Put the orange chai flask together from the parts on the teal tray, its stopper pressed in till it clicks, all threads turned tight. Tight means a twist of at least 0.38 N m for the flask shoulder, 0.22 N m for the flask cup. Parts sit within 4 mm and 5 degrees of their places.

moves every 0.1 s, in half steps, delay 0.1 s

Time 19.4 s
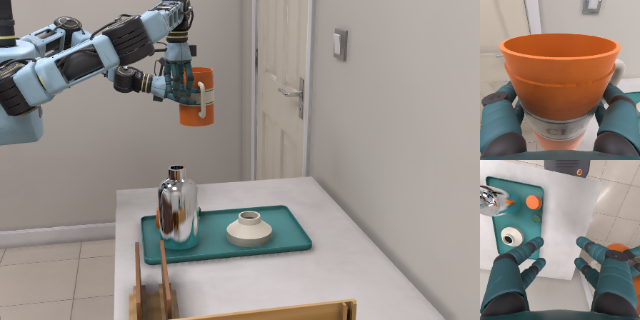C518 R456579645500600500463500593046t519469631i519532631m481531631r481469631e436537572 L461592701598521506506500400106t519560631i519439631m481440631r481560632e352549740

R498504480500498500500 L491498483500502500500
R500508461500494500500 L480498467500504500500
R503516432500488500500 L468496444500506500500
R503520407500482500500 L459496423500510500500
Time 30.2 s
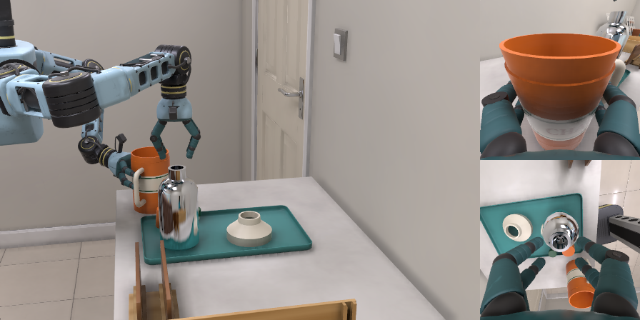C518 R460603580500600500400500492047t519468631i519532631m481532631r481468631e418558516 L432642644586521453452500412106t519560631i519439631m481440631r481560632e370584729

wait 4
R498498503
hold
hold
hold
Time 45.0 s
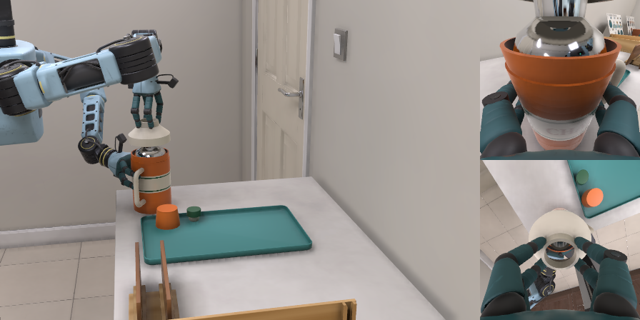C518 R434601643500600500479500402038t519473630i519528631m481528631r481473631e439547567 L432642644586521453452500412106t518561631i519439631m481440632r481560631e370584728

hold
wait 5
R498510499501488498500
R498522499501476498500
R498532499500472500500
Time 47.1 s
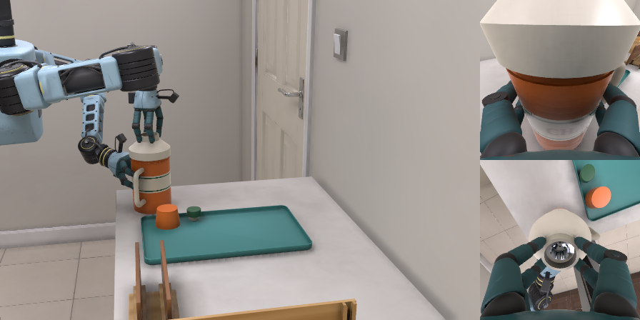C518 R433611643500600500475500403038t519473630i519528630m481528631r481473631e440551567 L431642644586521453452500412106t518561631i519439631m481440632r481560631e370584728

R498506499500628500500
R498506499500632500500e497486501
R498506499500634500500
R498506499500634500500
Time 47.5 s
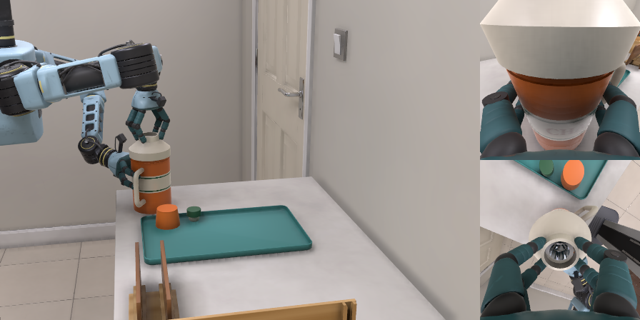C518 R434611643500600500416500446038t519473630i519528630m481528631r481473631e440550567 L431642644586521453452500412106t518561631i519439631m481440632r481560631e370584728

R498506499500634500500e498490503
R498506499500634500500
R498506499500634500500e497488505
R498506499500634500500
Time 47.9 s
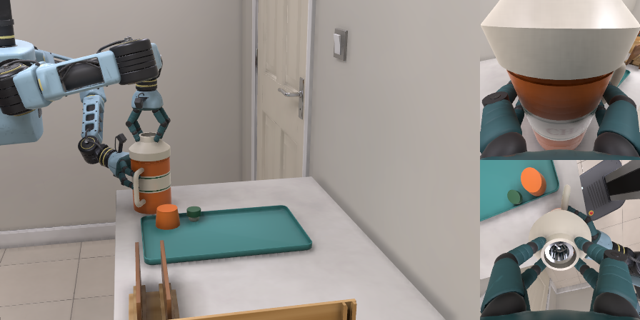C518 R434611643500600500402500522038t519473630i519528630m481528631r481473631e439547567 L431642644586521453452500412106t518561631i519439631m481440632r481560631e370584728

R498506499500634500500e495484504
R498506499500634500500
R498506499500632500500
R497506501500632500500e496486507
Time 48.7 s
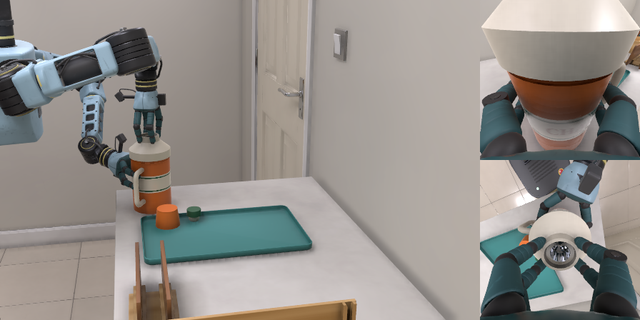C518 R433612643500600500523500597039t519473630i519528630m481528631r481473631e438542568 L431642644586521453452500412106t518561631i519439631m481440632r481560631e370584728

R498506499500634500500
R500506500500634500500e492478509
R500506500502634501500
R500506500502634501500e491478507
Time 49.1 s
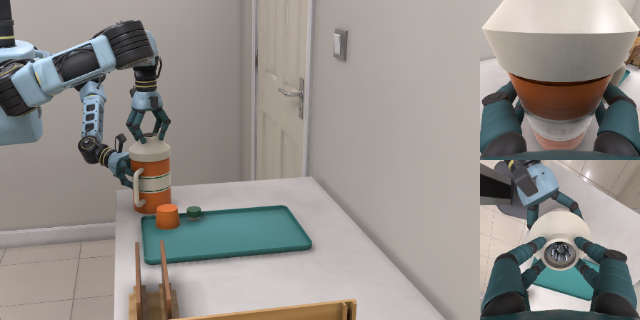C518 R433612643501600500585500552038t519473630i519528630m481528631r481473631e437539569 L431642644586521453452500412106t518561631i519439631m481440632r481560631e370584729

R498506499502634501500
R500506500500634500500
R498506499500634500500e489478510
R500506500500632500500
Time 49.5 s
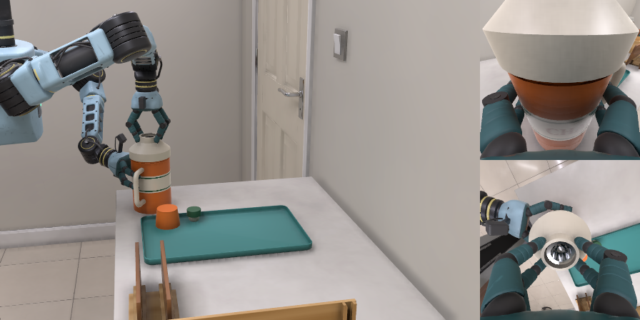C518 R433612643500600500599500485038t519473630i519528630m481528631r481473631e435535570 L431642644586521453452500412106t518561631i519439631m481440632r481560631e370584728

R498506499502632501500e484472511
R500506500502626501500t499515496i501473491m501473491r501526491
R498506499500594500500t500505499i500491498m500491498r500509498
R498506499500556500500t500499500i500501500m500501500r500499500
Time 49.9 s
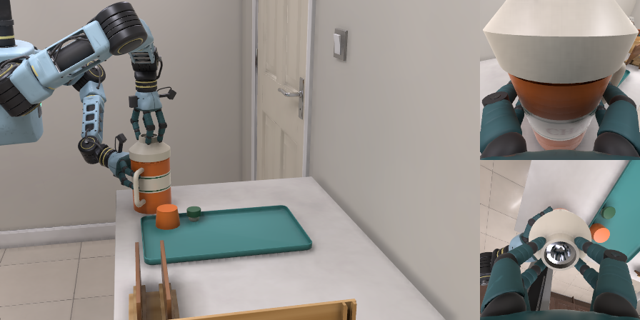C518 R433612643500600500560500420039t519473630i519528630m481528631r481472631e433530571 L431642644586521453452500412106t518561631i519439631m481440632r481560631e370584728

Rt500497500i500503500m500503500r500497500
R498504499500500500500t500495500i500504500m500504500r500495500 Lt501470503i499548500m499550499r499452500
R498502499500470500500t500493500i500506500m500506500r500493500
R498498499501440498500t499494501i500507501m500506501r500493501
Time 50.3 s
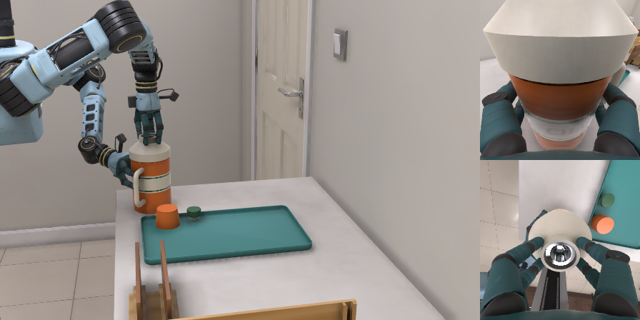C518 R433613643500600500540500408046t519469630i519531630m481532631r481469631e432529572 L431642644586521453452500412106t518561631i519439631m481440632r481560631e370584729

R499498497501408498500t499497501i500504501m500504501r500496501e511518493
R498496499500384500500i500501500m500501500r500499500
R498498499500370500500
R498498499500364500500i500499500e514528492
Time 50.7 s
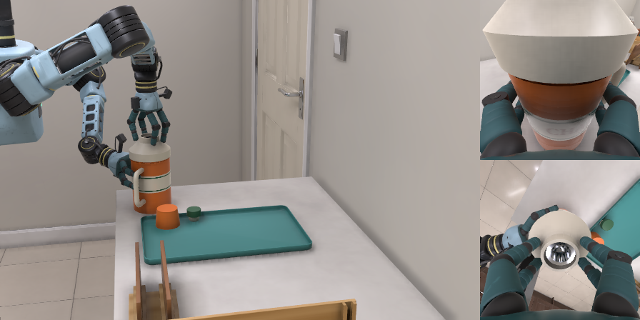C518 R433612643500600500583500445056t518464631i519537631m481537631r481464631e433532571 L431642644586521453452500412106t519561631i519439631m481440632r481560631e370584728

R499498497500364500500
R499498497500364500500
R498498499500364500500e509524496
R498500499500362500500
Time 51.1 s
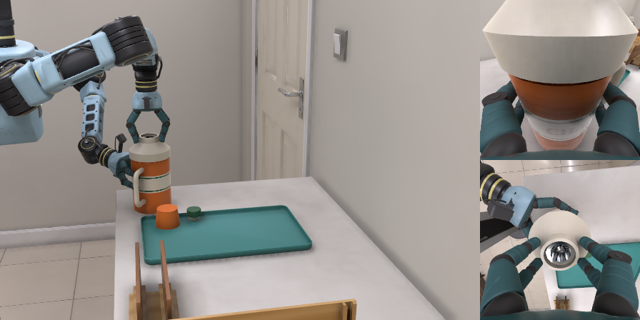C518 R433612643500600500597500523056t518464631i519536631m481536631r481464631e436537569 L431642644586521453452500412106t519561631i519439631m481440632r481560631e370584728

R498500499500362500500e508522498
R498500499500364500500
R498500499500364500500e507518500
R498500499500364500500
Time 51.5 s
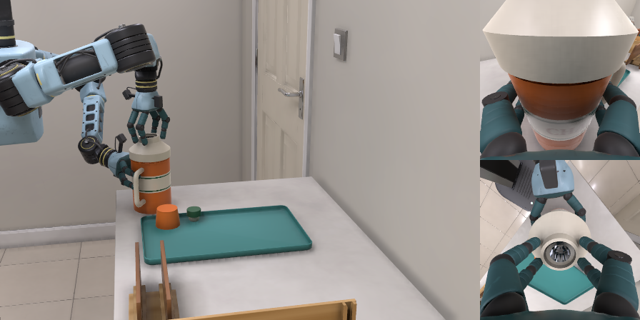C518 R433612643500600500549500587056t518464631i519536631m481536631r481464631e437540568 L431642644586521453452500412106t519561631i519439631m481440632r481560631e370584728

R498500499500364500500
R498500499500364500500e505518499
R498500499500364500500
R498498499499370497500t500505500i500495500m500495500r500505500
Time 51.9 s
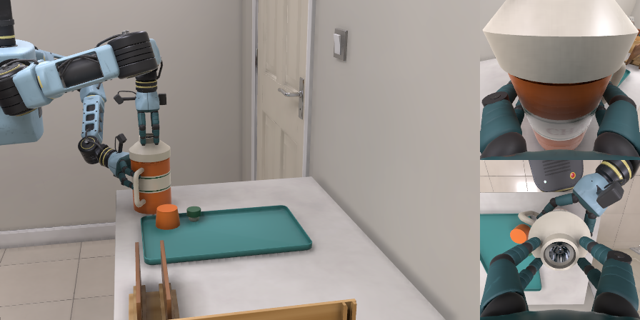C518 R433612643500600500470500595056t518464631i519536631m481536631r481464631e439544567 L431642644586521453452500412106t519561631i519439631m481440632r481560631e370584728

R498498499499402497500
R498500499500442500500t500505500i500495500m500495500r500505500
R498500499500474500500t500505500i500495500m500495500r500505500
Rt501500500i500495500m500495500r500505500
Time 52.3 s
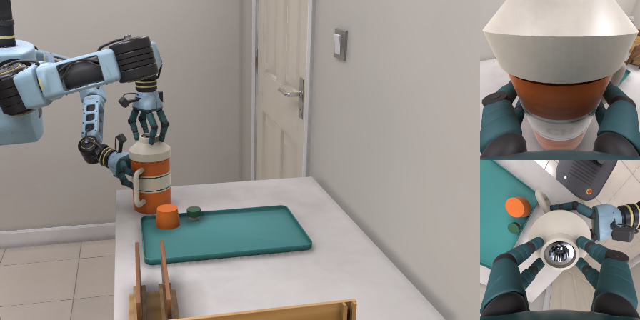C518 R434612643500600500425500566046t518469631i519531631m481532631r481469631e439546567 L431642644586521453452500412106t519561631i519439631m481440632r481560631e370584728

Rt500499500i500499500m500500501r500505500
Rt500506499i500492499m500493499r500507499
Rt500516496i500478494m500479494r500521494
R498500499500506500500t500524492i500466487m500466487r500533487
R498500499500530500500t500524492i500464485m500465486r500535486e497490505
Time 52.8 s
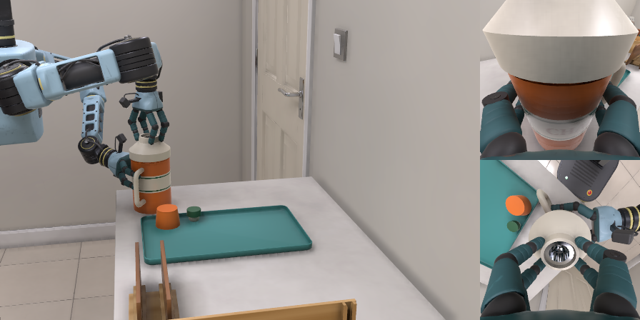C518 R434612643500600500424500565041t519472631i519529631m481528631r481472631e439547567 L431642644586521453452500412106t519561631i519439631m481440632r481560631e370584728

R498500499500562500500m500466486r500534486
R498500499500596500500
R498500499500620500500e495486504
R498500499500634500500
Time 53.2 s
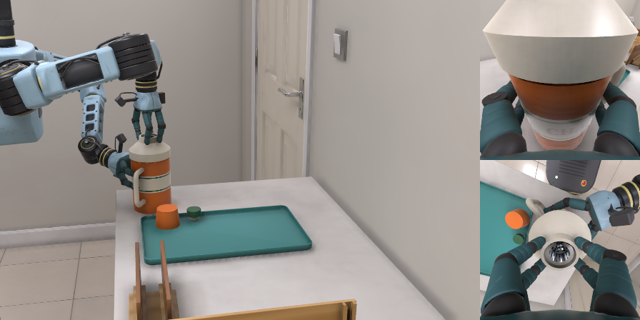C518 R434612643500600500447500585039t520472630i519528631m481528631r481472631e439545567 L431642644586521453452500412106t519561631i519439631m481440632r481560631e370584728

R498500499500638500500
R498500499500638500500e494482506
R498500499500638500500
R498500499502638501500e493476505
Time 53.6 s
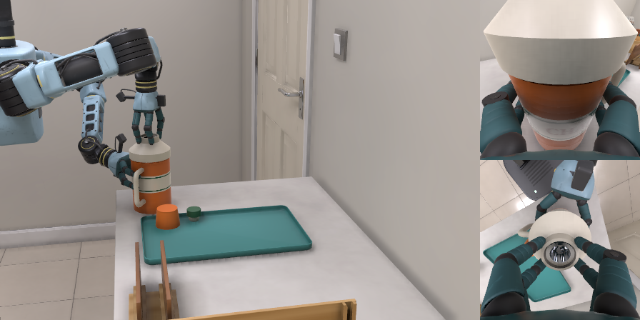C518 R434612643500600500534500594039t520472630i519528631m481528631r481472631e438542568 L431642644586521453452500412106t519561631i519439631m481440632r481560631e370584729

R498500499502638501500
R498500499500638500500
R498500499500638500500e490478508
R498500499500638500500
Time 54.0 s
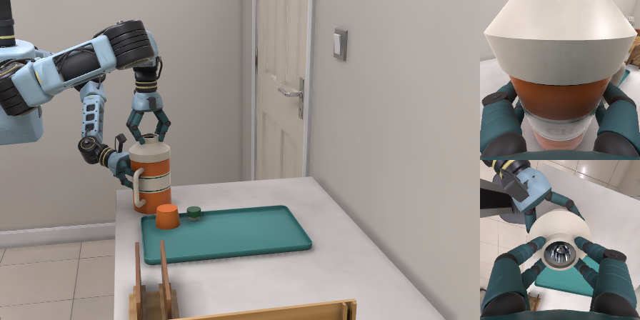C518 R433612643500600500592500539039t520472630i519528631m481528631r481472631e437538569 L431642644586521453452500412106t519561631i519439631m481440632r481560631e370584728

R498500499502638501500
R500500500502638501500e488476509
R498500499500638500500
R498500499500638500500
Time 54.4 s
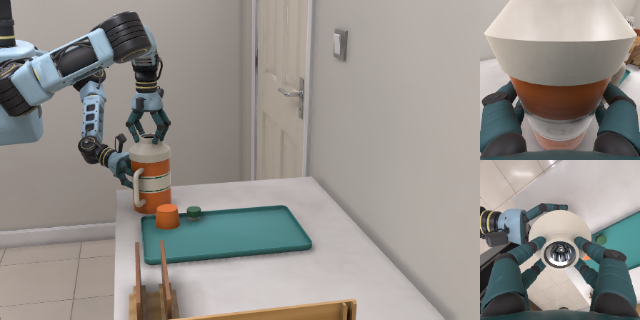C518 R433612643500600500595500468039t520472630i519528631m481528631r481472631e435535570 L431642644586521453452500412106t519561631i519439631m481440632r481560631e370584729

R500500500500632500500t499517495i501473490m501474491r501526491e486474512
R500500500501596498500t500506499i500490498m500491498r500509498
R500500500501556498500t500499500i500501500m500501500r500499500
R498500499500520500500t500497500i500503500m500503500r500497500
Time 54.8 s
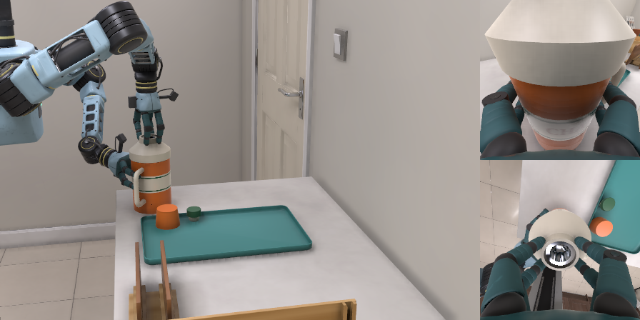C518 R433613643500600500546500411040t519472630i519528631m481528631r481472631e432530572 L432642644586521453452500412106t519561631i519439631m481440632r481560631e370584728

R498500499500498500500t500495500i500504500m500504500r500495500
R498500499500470500500t500493500i500507500m500506500r500493500
R498500499500440500500t499495500m500507500
R498498499500406500500i500503500m500504500r500497500
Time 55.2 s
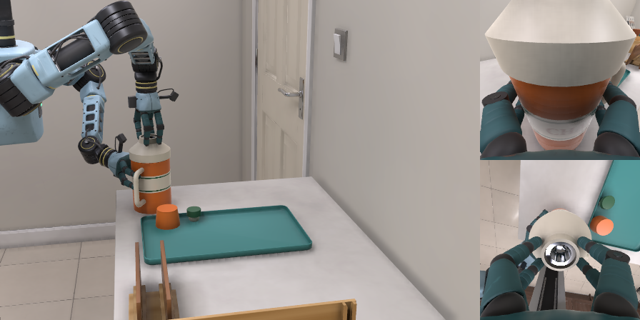C518 R433613643500600500547500412053t519465630i519534631m481534631r481466631e432530572 L431642644586521453452500412106t519561631i519439631m481440632r481560631e370584728

R498498499500382500500m500501500e512522491
R499498497500368500500t500500501
R499500497500364500500
R498500499500364500500e513528494
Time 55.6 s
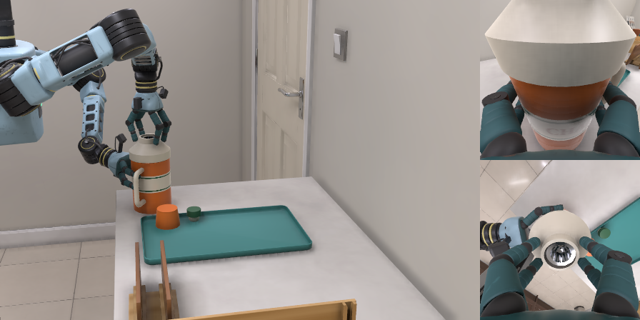C518 R433612643500600500592500462056t519464631i519536631m481536631r481464631e434533570 L431642644586521453452500412106t519561631i519439631m481440632r481560631e370584728

R498500499500364500500
R498500499500364500500e509522496
R498500499500362500500
R499500497500362500500e507520495
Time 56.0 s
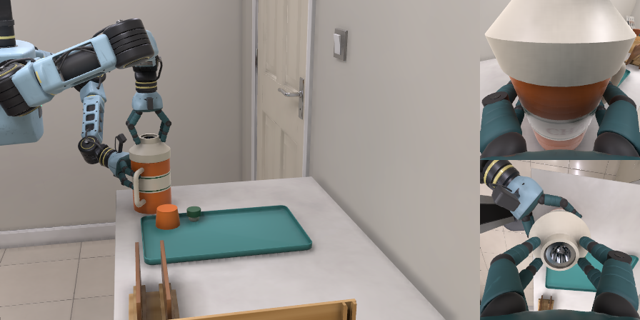C518 R433613643500600500591500542056t519464631i519536631m481536631r481464631e436538569 L431642644586521453452500412106t519561631i519439631m481440632r481560631e370584728

R498498499500362500500
R498500499500364500500
R498500499500364500500e507520500
R498500499500364500500
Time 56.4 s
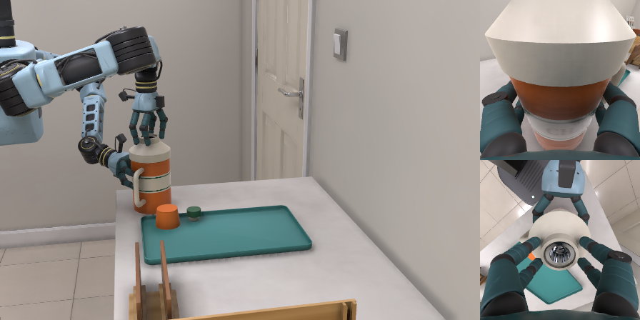C518 R434613643500600500531500595056t519464631i519536631m481536631r481464631e438542568 L431642644586521453452500412106t519561631i519439631m481440632r481560631e370584729

R498498499500362500500
R498500499500362500500e504516500
R498500499498370499500t500505500i500495500m500495500r500505500
R498500499500402500500
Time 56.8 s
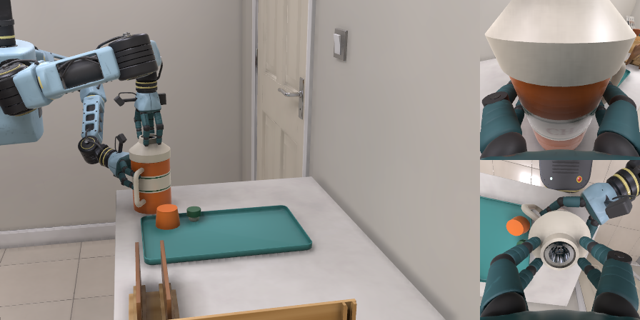C518 R434613643500600500451500587055t519464631i519536631m481536631r481464631e439545567 L431642644586521453452500412106t519561631i519439631m481440632r481560631e370584728

R498498499500442500500t500505500i500495500m500495500r500505500 Lt499469503i501548500m501550499r501452500
Rt500505500i500495500m500495500r500505500
R498500499501492498500t500500499i500495500m500495500r500505500
R498500499t500499500i500499500m500500501
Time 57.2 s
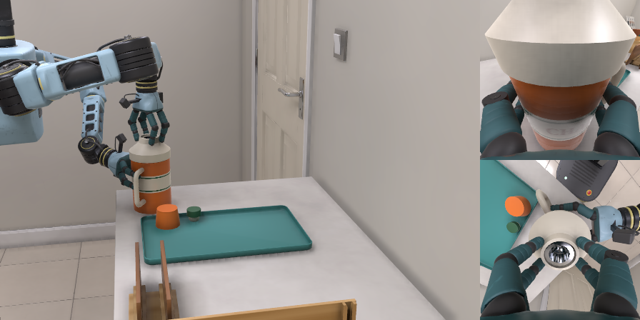C518 R434612643500600500424500566045t519470631i519531631m481531631r481470631e439546567 L431642644586521453452500412106t518561631i519439631m481440632r481560631e370584728

Rt500510498i500487497m500488498r500512498
Rt500520495i500474492m500474492r500525492
R498500499500504500500t500526491i500464485m500464485r500535486
R498500499500526500500
R498500499500552500500t499523492
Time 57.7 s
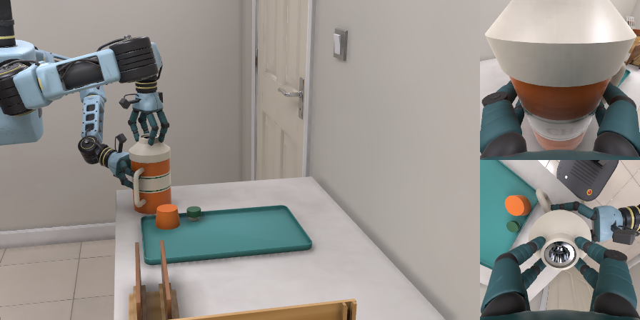C518 R434613643500600501424500565040t519472630i519529631m481528631r481472631e439546567 L431642644586521453452500412106t518561631i519439631m481440632r481560631e370584728

R498500499500584500500e497488505
R498500499499606502500
R498500499500618500500
R498500499500622500500e494484506
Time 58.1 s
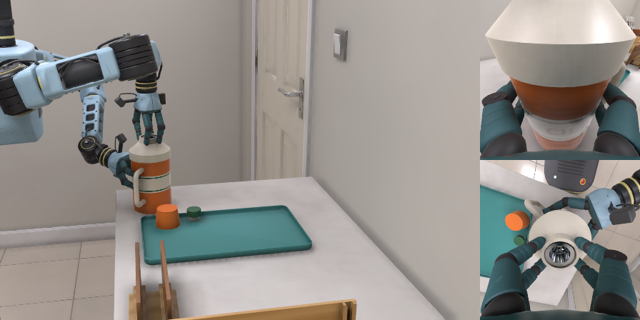C518 R434613643500600500450500587039t519473630i519528631m481528631r481472631e439545567 L431642644586521453452500412106t518561631i519439631m481440632r481560631e370584728

R498500499500624500500
R498500499500624500500
R498500499502624501500e494482506
R498500499502624501500
